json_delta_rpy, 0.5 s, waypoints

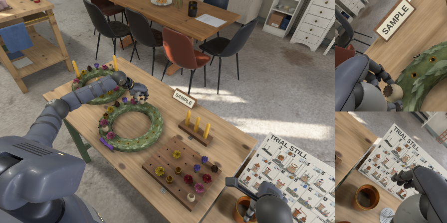R 469 -363 216, 0 0 -100, 100 0 0, 96, tips 15 -12 123, 21 106 124, 4 106 125, -13 107 122, -28 104 102. L 670 358 37, 0 0 -100, -96 27 0, 17, tips 15 -25 124, 15 -68 126, 6 -45 63, -10 -43 56, -22 -42 51. Base. Camera 104 -287 869, 53 42 -73, 65 -76 4

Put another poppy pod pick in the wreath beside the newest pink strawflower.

{"right": {"position": {"x": 0.3, "y": -0.3, "z": -0.2}, "rotation": {"roll": 0.0, "pitch": 0.1, "yaw": 0.0}}, "left": {"position": {"x": -8.8, "y": -19.8, "z": 39.2}, "rotation": {"roll": -0.1, "pitch": 0.2, "yaw": -0.1}, "grip": 0.28, "thumb": {"thumb_x": -0.1, "thumb_y": 6.8, "thumb_z": 0.1}, "index": {"index_x": -0.1, "index_y": -8.2, "index_z": 0.2}, "middle": {"middle_x": 0.0, "middle_y": 1.0, "middle_z": 5.0}, "ring": {"ring_x": 0.0, "ring_y": 2.0, "ring_z": 2.5}, "little": {"little_x": 0.5, "little_y": 2.0, "little_z": 2.0}}, "base": {"forward": 0.1, "left": 0.0, "turn_left": 0.0}}
